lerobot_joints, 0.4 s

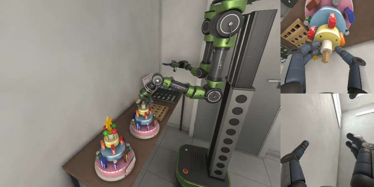R joints 58 -3 100 -88 81 30, 437 -368 1200, 46 83 31, -88 39 27, 100, tips 0 -59 146, 12 58 147, -12 58 147. L joints 12 -6 118 -7 -68 -139, 509 278 1032, 25 -26 -93, 71 71 -1, 38, tips 0 28 146, 12 -27 146, -12 -27 147. Torso joints 785. Base. Camera 230 1056 1514, 32 -85 -42, -94 -34 -5
{"right_j1.pos": 58.0, "right_j2.pos": -3.3, "right_j3.pos": 99.7, "right_j4.pos": -87.5, "right_j5.pos": 80.7, "right_j6.pos": 29.8, "right_grip.pos": 79, "right_thumb_x.pos": 0.0, "right_thumb_y.pos": -58.9, "right_thumb_z.pos": 145.7, "right_index_x.pos": 11.5, "right_index_y.pos": 57.9, "right_index_z.pos": 146.7, "right_middle_x.pos": -11.5, "right_middle_y.pos": 57.9, "right_middle_z.pos": 146.7, "left_j1.pos": 11.7, "left_j2.pos": -6.3, "left_j3.pos": 117.9, "left_j4.pos": -7.2, "left_j5.pos": -68.4, "left_j6.pos": -138.6, "left_grip.pos": 30, "left_thumb_x.pos": 0.0, "left_thumb_y.pos": 28.1, "left_thumb_z.pos": 145.5, "left_index_x.pos": 11.5, "left_index_y.pos": -26.7, "left_index_z.pos": 146.5, "left_middle_x.pos": -11.5, "left_middle_y.pos": -27.0, "left_middle_z.pos": 146.7, "t1.pos": 785.5, "forward.pos": 0.0, "left.pos": 0.0, "turn_left.pos": 0.0}

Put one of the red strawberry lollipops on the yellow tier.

{"right_j1.pos": 51.4, "right_j2.pos": -7.9, "right_j3.pos": 89.8, "right_j4.pos": -71.2, "right_j5.pos": 73.5, "right_j6.pos": 29.0, "right_grip.pos": 79, "right_thumb_x.pos": 0.0, "right_thumb_y.pos": -59.5, "right_thumb_z.pos": 145.7, "right_index_x.pos": 11.5, "right_index_y.pos": 57.5, "right_index_z.pos": 147.0, "right_middle_x.pos": -11.5, "right_middle_y.pos": 57.6, "right_middle_z.pos": 147.0, "left_j1.pos": 11.7, "left_j2.pos": -6.3, "left_j3.pos": 117.9, "left_j4.pos": -7.2, "left_j5.pos": -68.4, "left_j6.pos": -138.6, "left_grip.pos": 30, "left_thumb_x.pos": 0.0, "left_thumb_y.pos": 28.0, "left_thumb_z.pos": 145.6, "left_index_x.pos": 11.5, "left_index_y.pos": -26.3, "left_index_z.pos": 146.3, "left_middle_x.pos": -11.5, "left_middle_y.pos": -27.6, "left_middle_z.pos": 146.9, "t1.pos": 785.5, "forward.pos": 0.1, "left.pos": 0.1, "turn_left.pos": 0.0}
